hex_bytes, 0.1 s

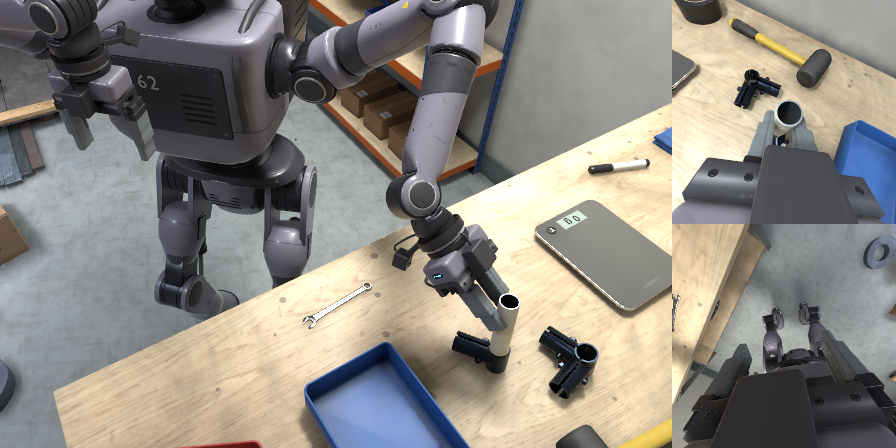R -331 492 625, 0 100 0, -97 0 24, 94. L 231 623 412, 61 63 -48, -62 1 -78, 27. Camera 749, 0 73 68, 100 0 0

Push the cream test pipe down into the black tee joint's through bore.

8008008008008008000008077FF7EB80280B801655
